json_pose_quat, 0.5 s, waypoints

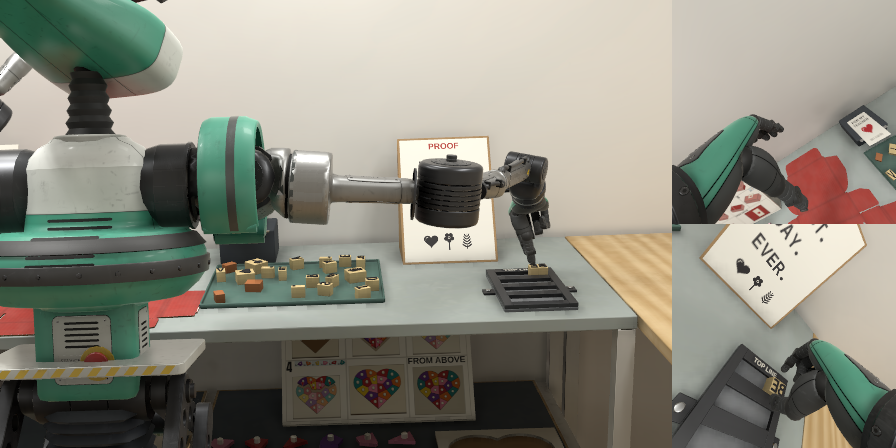R 477 -713 56, 3 -22 -98, 100 -3 3, 23, tips 15 21 124, 15 74 126, 6 44 69, -10 41 62, -22 40 55. L 587 50 401, 0 0 -100, -100 0 0, 96, tips 15 12 123, 21 -106 124, 4 -106 125, -13 -107 122, -28 -104 102. Base. Camera -1196 -367 551, 97 2 -25, 1 -100 -4
{"right": {"position": [0.477, -0.713, 0.056], "rotation": [0.088, 0.714, 0.691, -0.067], "gripper": 0.023, "thumb": [0.015, 0.021, 0.124], "index": [0.015, 0.074, 0.126], "middle": [0.006, 0.044, 0.069], "ring": [-0.010, 0.041, 0.062], "little": [-0.022, 0.040, 0.055]}, "left": {"position": [0.587, 0.050, 0.401], "rotation": [0.001, 0.707, -0.707, 0.002], "gripper": 0.096, "thumb": [0.015, 0.012, 0.123], "index": [0.021, -0.106, 0.124], "middle": [0.004, -0.106, 0.125], "ring": [-0.013, -0.107, 0.122], "little": [-0.028, -0.104, 0.102]}, "base": [0.000, 0.000, 0.000]}

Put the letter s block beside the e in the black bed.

{"right": {"position": [0.463, -0.609, 0.069], "rotation": [0.060, 0.859, 0.502, -0.081], "gripper": 0.024, "thumb": [0.016, 0.020, 0.124], "middle": [0.006, 0.044, 0.074], "ring": [-0.010, 0.041, 0.065], "little": [-0.022, 0.039, 0.059]}, "left": {"position": [0.587, 0.051, 0.401]}}
